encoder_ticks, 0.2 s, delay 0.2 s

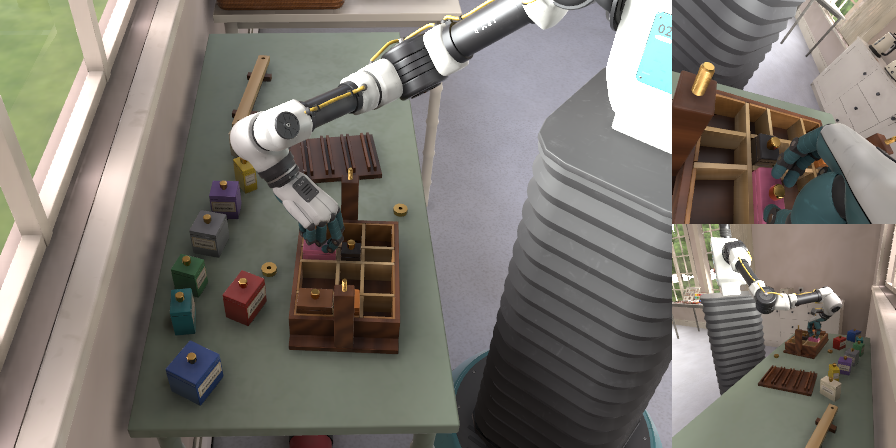R joints 11 45 83 83 -102 -97, 357 -404 92, 1 4 -100, -15 99 4, 24, tips 15 26 124, 24 65 125, 6 65 125, -10 40 66, -21 39 58. Torso joints 427. Base. Camera 1028 226 1030, -54 -47 -70, -66 75 0
2176,2556,2988,2993,883,940,24,15,26,124,24,65,125,6,65,125,-10,40,66,-21,39,58,427,0,0,2048

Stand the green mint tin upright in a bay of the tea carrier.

2198,2593,2980,3033,915,1011,21,15,28,125,24,65,125,6,65,125,-10,40,66,-21,39,59,427,0,0,2048
